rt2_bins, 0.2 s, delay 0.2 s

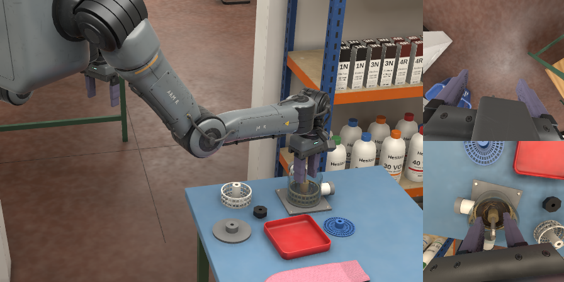R 557 -402 84, 0 -1 -100, -96 27 0, 37. L 515 312 110, 0 0 -100, 0 -100 0, 94. Base. Camera -739 -1063 975, 70 53 -49, 61 -79 2

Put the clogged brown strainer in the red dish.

0 128 127 124 128 128 128 154 128 128 128 128 128 128 0 128 128 128
